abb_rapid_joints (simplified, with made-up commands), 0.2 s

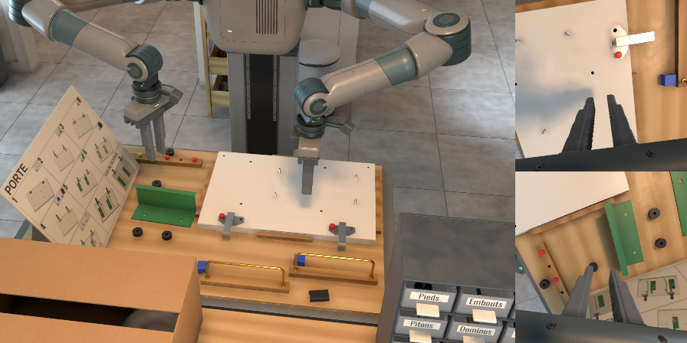R joints 103 41 -109 117 -86 77 12, 537 -194 958, 1 0 -100, 88 -48 1, 27. L joints 98 40 -107 108 -88 76 -23, 580 199 925, 0 0 -100, 100 0 0, 21. Torso joints 709. Base. Camera 1726 241 1935, -76 -11 -65, -14 99 -1
T_ROB_R: MoveAbsJ [103.3,41.2,-108.7,116.9,-86.1,76.8,12.5], v10, fine, tool0;
T_ROB_R: g_MoveTo 26.8;
T_ROB_L: MoveAbsJ [98.1,39.7,-107.5,108.1,-88.1,76.1,-22.6], v10, fine, tool0;
T_ROB_L: g_MoveTo 21.1;
Set_torso [709.4];
Set_base [0.0,0.0,0.0];

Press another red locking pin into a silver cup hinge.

T_ROB_R: MoveAbsJ [100.4,45.0,-111.4,129.8,-93.5,75.1,37.7], v400, fine, tool0;
T_ROB_L: MoveAbsJ [98.5,38.4,-106.8,110.0,-87.4,76.6,-19.5], v150, fine, tool0;
